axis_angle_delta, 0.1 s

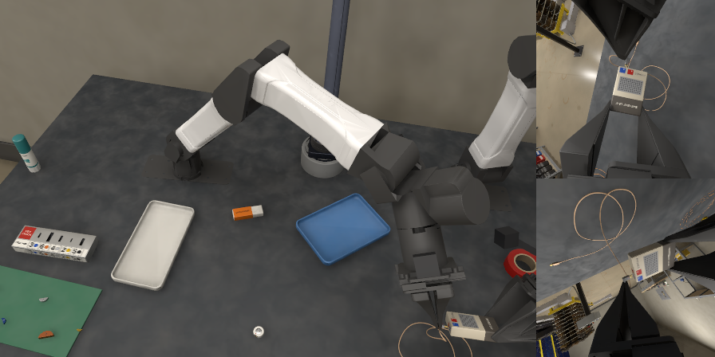R 420 173 126, 73 28 -63, -7 94 34, 1. L 414 258 117, 46 -51 -73, -81 8 -58, 45. Camera 736 -37 757, -66 -8 -75, -12 99 0

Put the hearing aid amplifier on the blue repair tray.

right position: -0.1 -0.3 -0.5; rotation: 0.15 0.71 0.69 2.9; gripper: 0.0
left position: 0.0 0.0 0.0; gripper: 3.5
